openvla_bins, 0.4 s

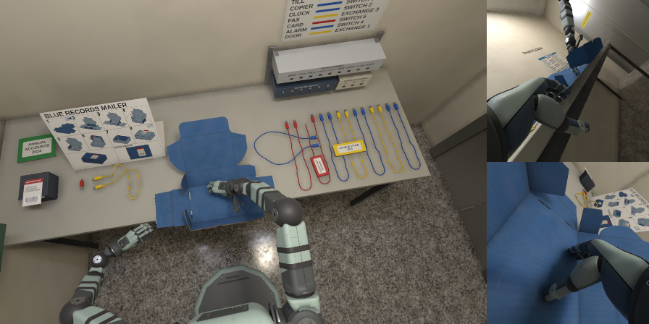R -103 140 1253, -2 34 94, -96 -26 7, 81, tips 13 -8 104, 17 88 105, 3 86 105, -10 90 102. L -419 314 1224, 53 -13 84, -57 67 46, 62, tips 13 -1 105, 18 -75 105, 3 -76 105, -10 -76 102. Base. Camera 2084, 0 -35 -94

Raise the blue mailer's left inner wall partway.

128 128 128 128 128 128 255 128 128 128 128 128 128 128 128 128 128 128 128 165 118 124 127 128 134 190 128 127 128 128 128 129 128 127 128 128 128 128 128 128 128
